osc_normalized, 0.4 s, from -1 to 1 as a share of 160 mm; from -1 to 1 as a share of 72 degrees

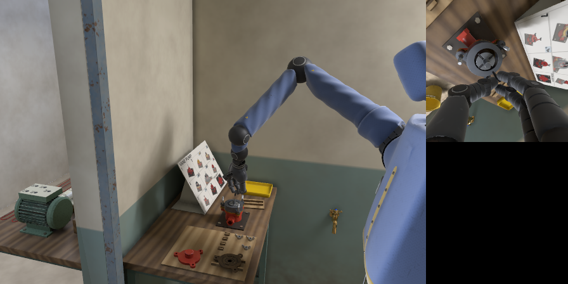R 733 -407 158, 14 -41 -90, 76 -53 36, 0, tips 0 -9 176, 15 9 178, -15 7 177. Base. Camera 296 1044 882, 35 -89 -30, -93 -37 1

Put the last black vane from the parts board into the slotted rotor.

[0.000, -0.003, -0.030, -0.005, 0.000, 0.006, 1.00, 0.000, 0.000, 0.000, 0.000, 0.000, 0.000, 0.000, 0.000, 0.000, 0.000, 0.000, 0.000]
